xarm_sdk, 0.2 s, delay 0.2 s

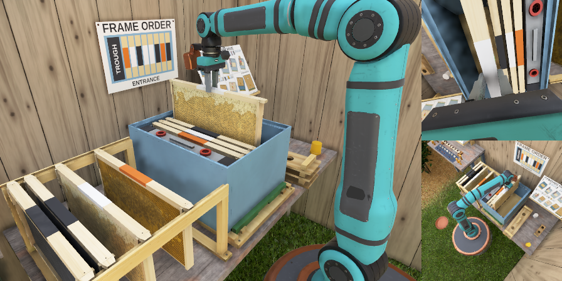R 655 -206 445, 0 0 -100, 14 99 0, 27. Base. Camera 95 644 716, 50 -75 -44, -83 -55 -1
arm.set_servo_cartesian([655.2, -205.9, 444.6, -179.9, 0.0, 172.1])
arm.set_gripper_position(208)
base.move(0.0, 0.0, 0.0)

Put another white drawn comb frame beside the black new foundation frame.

arm.set_servo_cartesian([655.1, -204.5, 335.5, -180.0, -0.3, 172.1])
arm.set_gripper_position(122)
